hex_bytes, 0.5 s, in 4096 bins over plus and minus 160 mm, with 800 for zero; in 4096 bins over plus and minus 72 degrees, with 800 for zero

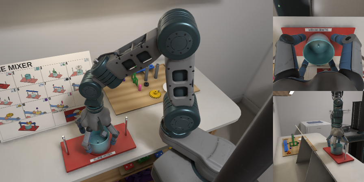R -110 663 473, -1 100 0, -94 -1 35, 110, tips 0 -65 158, 64 0 158, 0 64 157, -64 0 157. Base. Camera 736, 4 66 75, 100 -6 0

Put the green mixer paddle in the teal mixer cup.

70E80B54680080080076480088C7FF7588008018007667FF8A8800801800800800
